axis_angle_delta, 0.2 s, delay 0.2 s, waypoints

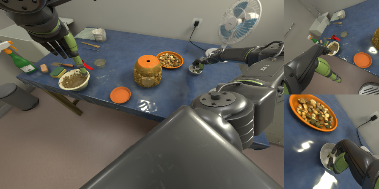R 302 -744 818, -4 1 -100, 91 -42 -3, 6, tips 18 32 106, 18 62 108, 6 43 74, -10 40 66, -21 39 60. L 421 -43 1149, 0 0 -100, -100 0 0, 96, tips 15 12 123, 21 -106 124, 4 -106 125, -13 -107 122, -28 -104 102. Camera 78 -47 1353, 45 -34 -82, -60 -80 0

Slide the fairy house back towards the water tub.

right position: -0.1 -0.1 -0.1; rotation: -0.23 -0.06 0.97 0.2; gripper: 1.1; thumb: -0.1 -0.4 0.0; index: -0.1 0.3 0.0; middle: -0.1 0.0 0.0; ring: 0.0 0.0 0.0; little: 0.0 0.0 0.0
left position: 0.0 0.0 0.0; rotation: -0.60 -0.80 -0.05 0.1
